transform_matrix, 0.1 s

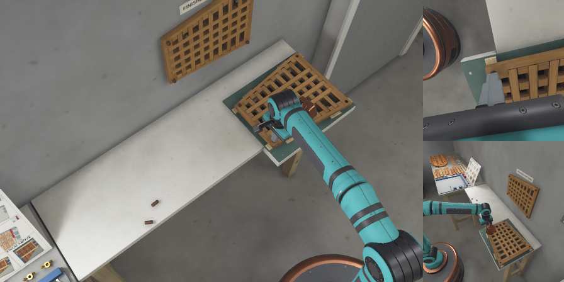R 627 -222 57, 0 0 -100, 99 -13 0, 0. Camera 268 433 1419, 33 -32 -89, -70 -71 -1
matrix: 0.126 0.992 0.004 0.627 0.992 -0.126 0.000 -0.222 0.000 0.004 -1.000 0.057; gripper: 0.000

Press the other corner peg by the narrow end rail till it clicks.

matrix: 0.126 0.992 0.003 0.628 0.992 -0.126 0.000 -0.221 0.001 0.003 -1.000 0.048
